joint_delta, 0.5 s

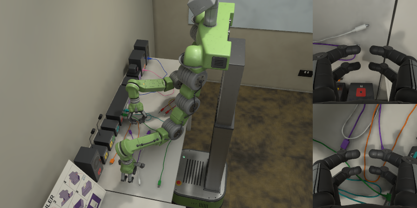R joints -35 11 19 76 156 125 153, 417 144 928, -13 32 -94, 92 39 0, 14, tips 18 -15 131, 18 15 130, -18 15 131, -18 -15 130. L joints 51 8 16 87 123 144 -17, 349 525 925, 0 0 -100, 0 100 0, 14, tips 19 15 130, 18 -15 130, -18 -16 130, -18 15 130. Torso joints 821. Base. Camera -32 1261 2249, 20 -69 -70, -97 -24 -4

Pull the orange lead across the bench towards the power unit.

R502512449464558393534500t500500500i500500500m500500500r500499500 L501500500500500500499499t500500500i500499500m500500500r500501500 B500500500
